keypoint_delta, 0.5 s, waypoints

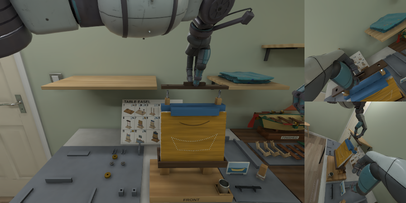R 511 182 403, -17 98 12, -81 -21 55, 34, tips 21 31 153, 33 85 154, 9 86 154. L 159 105 518, 0 100 3, 1 3 -100, 9, tips 22 -44 152, 33 -73 154, 9 -73 153. Base. Head 0 20. Camera 1388, 0 34 94, 100 0 0

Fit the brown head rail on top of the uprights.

R500500500497499502504501497t500500500i500499500 L500518499500500510500500493t504470488i498516494m499514493 E499500
